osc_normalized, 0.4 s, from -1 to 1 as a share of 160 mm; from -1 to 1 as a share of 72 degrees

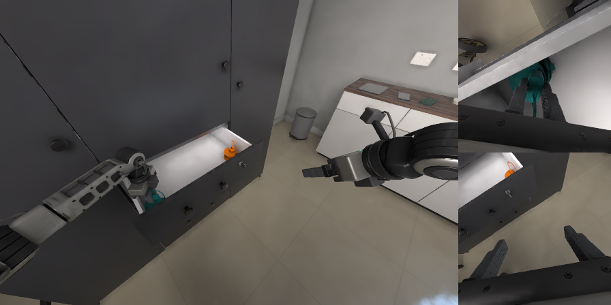R 423 -207 321, 56 26 -79, 42 -91 0, 94. L 441 342 77, 0 1 -100, 99 12 0, 24. Base. Head 6 42. Camera 123 8 624, 74 7 -67, 10 -100 0

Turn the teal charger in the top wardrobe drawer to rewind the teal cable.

[0.000, 0.000, 0.000, 0.000, 0.000, 0.000, -0.71, -0.003, 0.003, 0.000, 0.000, 0.001, 0.024, 0.75, 0.000, 0.000, 0.000, 0.000, 0.000]
